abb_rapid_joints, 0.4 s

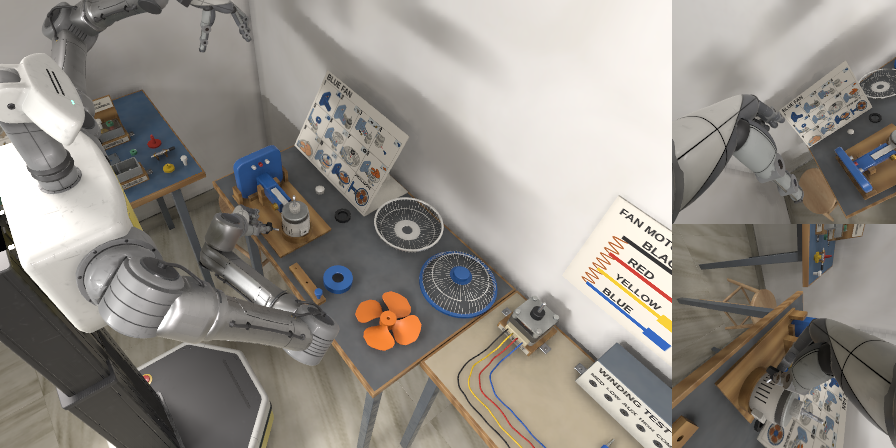R joints 41 21 -91 119 -9 -72 -1, 441 102 897, 76 -8 -65, -6 98 -20, 0, tips 17 41 134, 18 57 135, 7 48 68, -11 47 60. L joints 45 87 -8 130 84 -93 52, 529 386 1314, 0 0 -100, -100 0 0, 104, tips 9 10 133, 25 -112 135, 7 -113 135, -11 -113 131. Torso joints 814. Base. Camera 122 -718 1959, 36 52 -77, 83 -56 1
T_ROB_R: MoveAbsJ [41.0,21.2,-90.9,119.5,-9.0,-71.7,-1.0], vmax, fine, tool0;
T_ROB_R: g_MoveTo 0.0;
T_ROB_R: Set_thumb [16.9,40.7,134.0];
T_ROB_R: Set_index [17.7,57.3,135.4];
T_ROB_R: Set_middle [7.2,48.5,67.7];
T_ROB_R: Set_ring [-10.8,46.8,60.4];
T_ROB_L: MoveAbsJ [44.6,87.3,-7.9,129.7,84.1,-92.7,52.4], vmax, fine, tool0;
T_ROB_L: g_MoveTo 103.7;
T_ROB_L: Set_thumb [8.8,9.9,133.1];
T_ROB_L: Set_index [24.9,-112.5,134.8];
T_ROB_L: Set_middle [6.5,-112.6,135.3];
T_ROB_L: Set_ring [-11.4,-113.3,131.3];
Set_torso [813.9];
Set_base [0.0,0.0,0.0];

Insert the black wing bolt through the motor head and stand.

T_ROB_R: MoveAbsJ [50.5,9.5,-100.7,110.9,-4.3,-85.6,-15.3], vmax, fine, tool0;
T_ROB_R: g_MoveTo 0.4;
T_ROB_R: Set_thumb [18.4,57.0,128.0];
T_ROB_R: Set_index [20.5,40.6,128.6];
T_ROB_R: Set_middle [7.2,48.4,68.2];
T_ROB_R: Set_ring [-10.8,46.3,61.0];
T_ROB_L: MoveAbsJ [44.7,87.2,-7.9,129.8,84.2,-92.7,52.5], vmax, fine, tool0;
